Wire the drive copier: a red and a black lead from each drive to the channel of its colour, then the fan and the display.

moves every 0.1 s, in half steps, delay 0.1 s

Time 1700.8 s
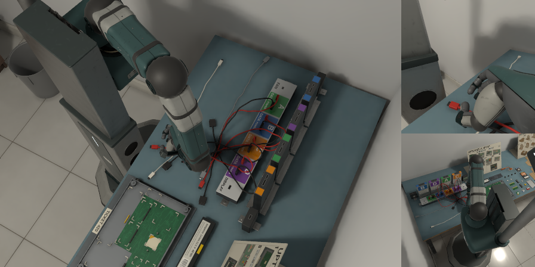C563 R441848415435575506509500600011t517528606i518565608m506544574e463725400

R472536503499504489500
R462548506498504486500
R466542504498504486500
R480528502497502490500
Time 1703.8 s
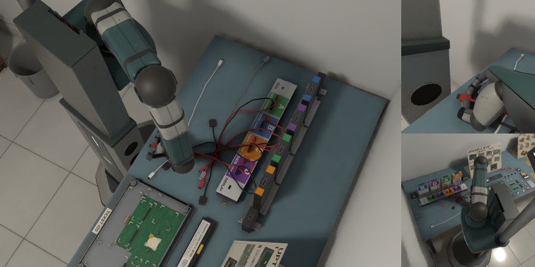C563 R434852416443582507512501599002t518534606i519559608m506545562e456724396

R525430492491500505500t501503498i500495497
R541436484481504508500t500505498i500494497
R555454480474506510500t501506497i501493496
R563472479471510510500t500505498i501494497
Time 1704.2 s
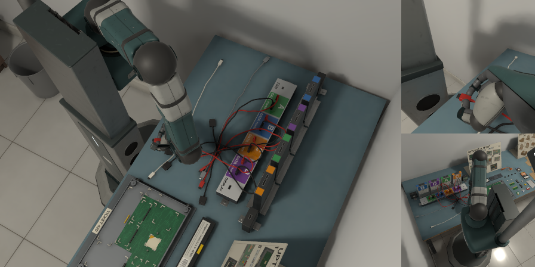C563 R442839412439579497514514598003t519534606i518558608m506545562e460710404

R567482480468512508500t500504498i501495497
R573486482468512505500
R577486487469514503500
R579486491468514502500
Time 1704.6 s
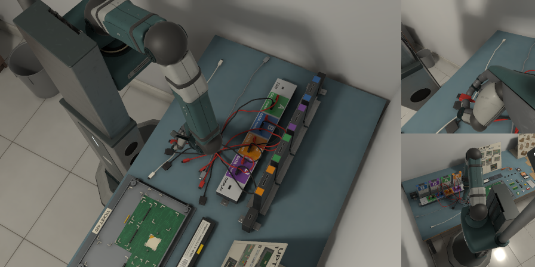C563 R457835408434574485521537590003t519534606i518559608m506545562e467705412

R581484495468516498500
R584482501470516496500
R587480506471518495500
R589478510471518492500
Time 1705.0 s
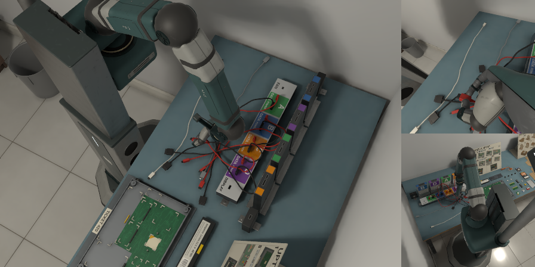C563 R476831409433570476532556576003t519534606i518559608m506545562e472701422

R590476516473520489500
R592474522474520487500t500506498i501494497
R590472528477520487500t500504498i501495497
R583474528480520487500t500506498i501494497
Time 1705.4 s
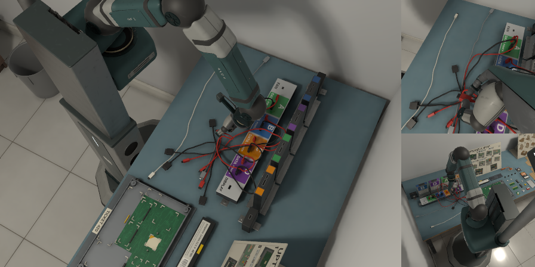C563 R496826414435571472547566559003t518534606i518558608m506545562e476697432

R550484517489512491500t501507497i502493496
Rt501508496i502492495
Rt500504498i501495497
hold
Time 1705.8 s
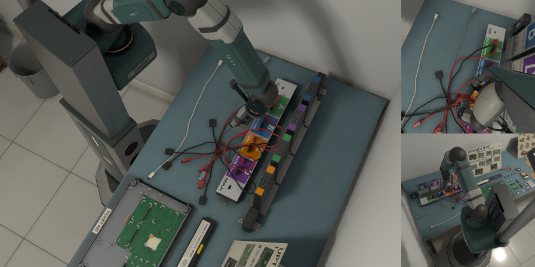C563 R503824416436572473552567553003t519534606i519558608m506545562e477696436

hold
hold
B497500501
B489500504
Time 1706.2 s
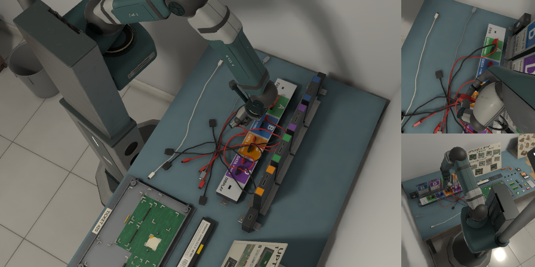C563 R503824416436572472552567553003t519534606i519559608m506545562e477696435

B477500507
B464500511
B453499514
B445499517
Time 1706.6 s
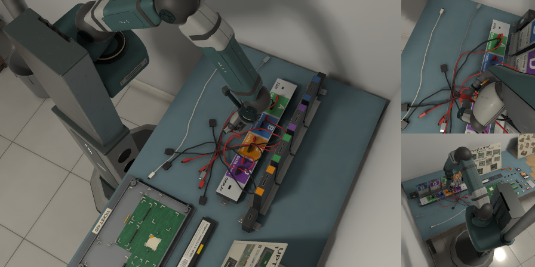C563 R495824408437572470551567555003t519534606i519559608m506545562e468696427

B440499517
B436499518
B435499519
B436499519
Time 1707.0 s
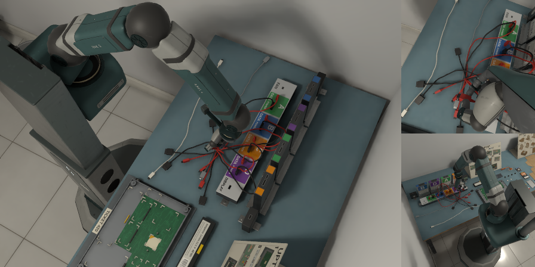C563 R479824393439572467548567557003t518534606i519559608m506545562e452696410

B440499518
B447499516
B456499512
R503500503 B466500509
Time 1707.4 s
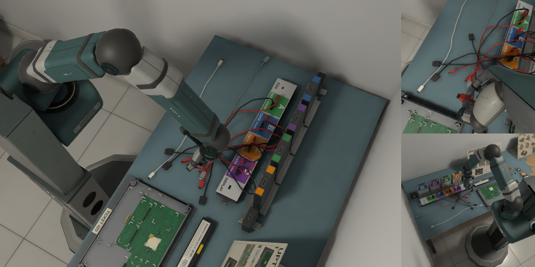C563 R467824378441572464545567560003t518534606i519559608m506545562e439696395

B477500506
hold
hold
hold
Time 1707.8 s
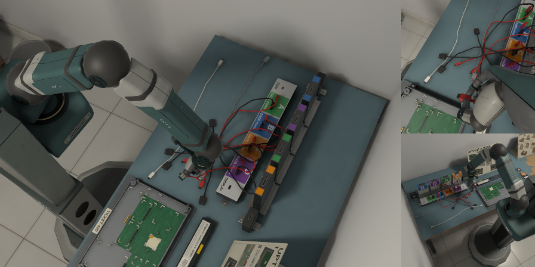C563 R464824375441572464544567560003t518534606i519559608m506545562e436696391

hold
hold
hold
hold
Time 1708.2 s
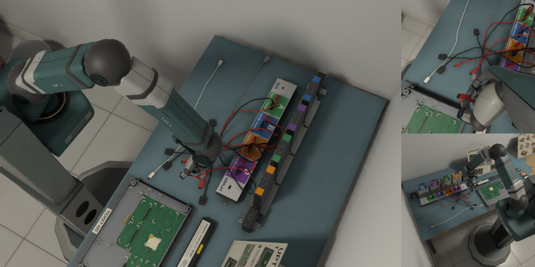C563 R465824375441572464544567560003t518534606i519559608m506545562e436696391

hold
B492500503
B478500507
B462500512
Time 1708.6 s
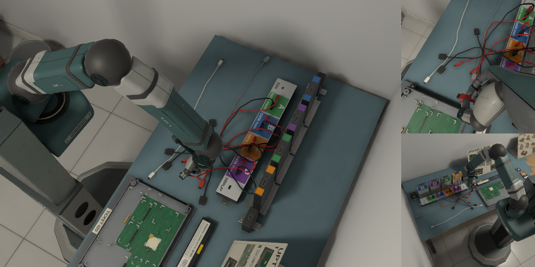C563 R463824374441572463544567560003t518534606i519559608m506545562e434696388

B451499516
B446499519
B448499517
B455499514
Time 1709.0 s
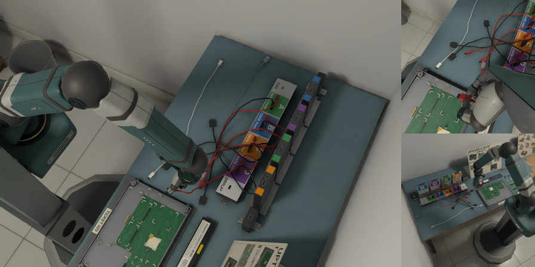C563 R452824359443572460541567562003t518534606i519559608m506545562e423696374

B468500510
B484500504
hold
hold
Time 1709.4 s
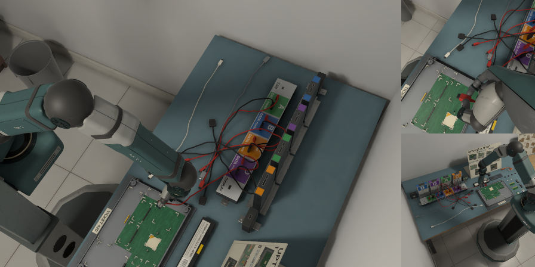C563 R448824354444572459540567563003t518534606i519559608m506545562e419696367

hold
hold
hold
hold
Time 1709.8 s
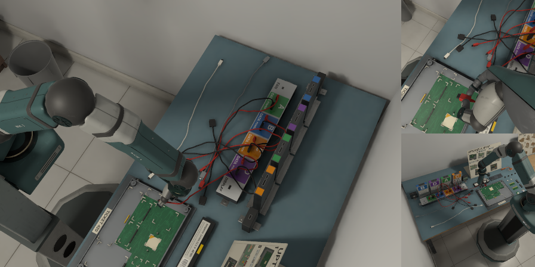C563 R448824354444572459540567563003t518534606i519559608m506545562e419696368

hold
B493500502
B479500507
B465500512
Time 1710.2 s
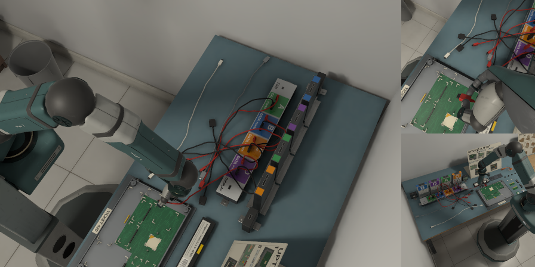C563 R447824352444572459539567563003t518534606i519559608m506545562e417696365

B459499513
B465500511
B481500506
hold
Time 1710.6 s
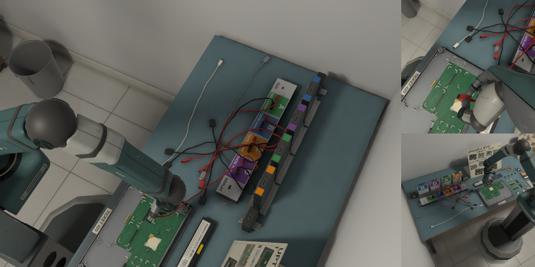C563 R440824342445572457537566565003t518534606i518559608m506545562e411696355

hold
hold
hold
Rt501503499
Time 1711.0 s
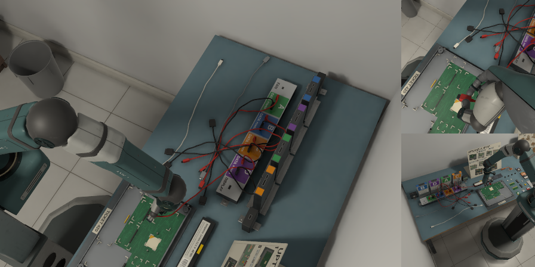C563 R441824343445572457537567565003t518534606i518559608m506545562e411696356

hold
hold
hold
hold
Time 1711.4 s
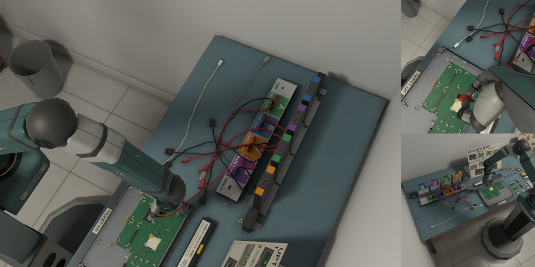C563 R441824343445572457537567565003t519533606i519558607m506545562e411696355

hold
B498500501
B489500504
B479500507
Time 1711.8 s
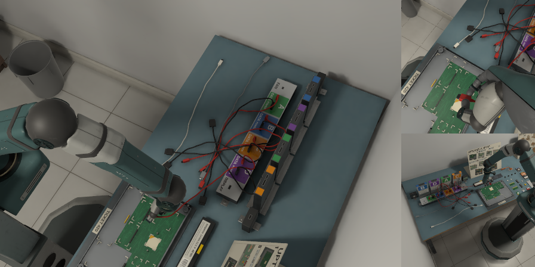C563 R441824342445572457537567565003t519533606i519558607m506545562e410696354

B475500508
B483500506
hold
hold
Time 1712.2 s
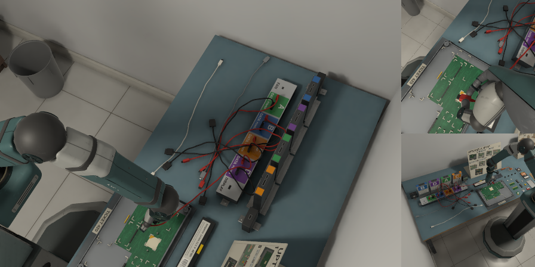C563 R437824337446572456536567565003t519533606i519558607m506545562e407696349

hold
hold
hold
hold
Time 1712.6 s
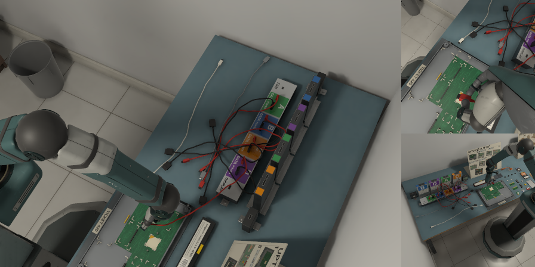C563 R437824337446572456536567565003t519533606i519558607m506545562e407696349

hold
hold
hold
hold
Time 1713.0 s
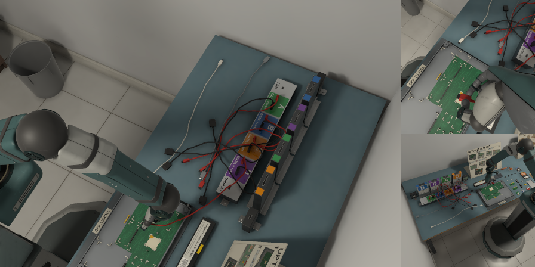C563 R437824337446572456536567565003t519533606i519558607m506545562e407696349

hold
hold
B496500502
B489500504
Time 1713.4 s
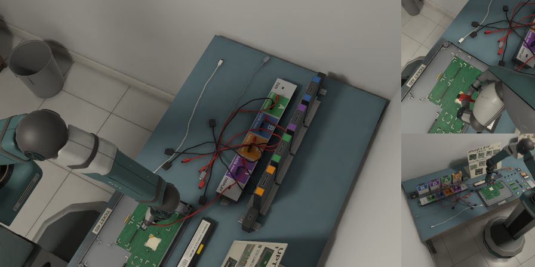C563 R437824337446572456536567565003t519533606i519558607m506545562e407696349

B486500505
B491500504
hold
hold
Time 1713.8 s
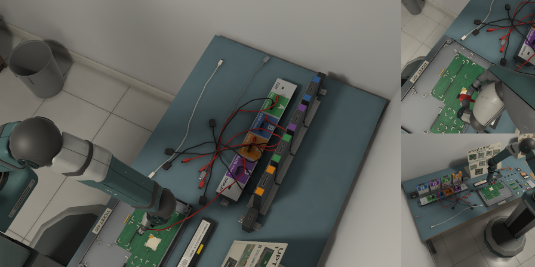C563 R435824334447572456535567566003t519533606i519558607m506545562e405696346

hold
hold
hold
hold
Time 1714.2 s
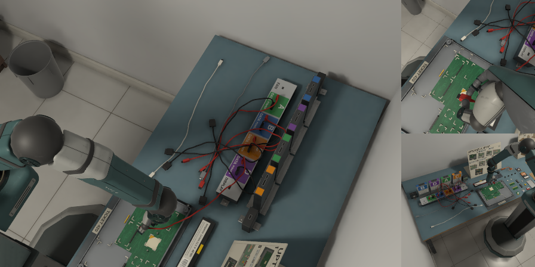C563 R436824335447572456535567566003t519533606i519558607m506545562e405696346

hold
B497500501
B493500502
B493500503
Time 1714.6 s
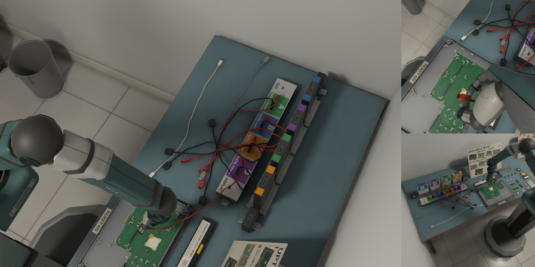C563 R435824334447572455535567566003t519533606i519558607m506545562e405696345

hold
hold
hold
hold
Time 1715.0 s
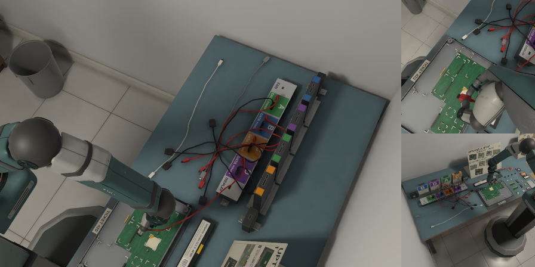C563 R435824334447572455535567566003t519533606i519558607m506545562e404696345

hold
hold
hold
B499500500
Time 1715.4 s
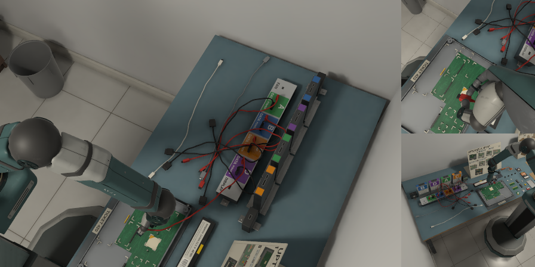C563 R435824333447572455535567566003t519533606i519558607m506545562e404696345

B497500501
B496500501
hold
hold
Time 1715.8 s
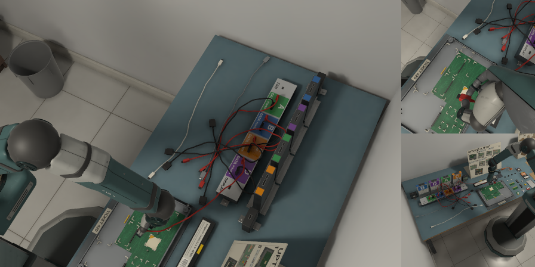C563 R434824332447572455535567566003t519533606i519558607m506545562e404696344

hold
hold
hold
hold
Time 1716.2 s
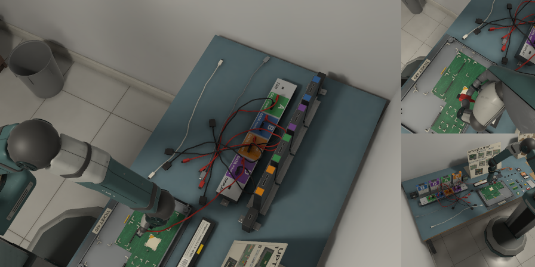C563 R434824333447572455535567566003t519533606i519558607m506545562e404696344

B499500500
B498500501
hold
hold
